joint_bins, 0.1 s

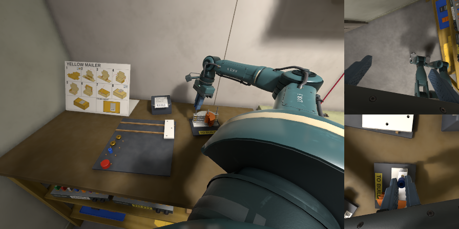R joints 68 91 -70 81 -78 85 -72, 376 -575 124, 10 19 -98, 87 -49 0, 14. L joints -14 126 26 89 125 -98 14, 402 421 359, 0 0 -100, 0 -100 0, 110. Torso joints 378. Base. Head -48 37. Camera 87 -65 500, 53 -59 -60, -74 -67 0

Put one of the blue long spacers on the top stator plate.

127 128 127 128 128 127 128 17 128 128 128 128 128 128 128 255 128 128 128 128 128 128
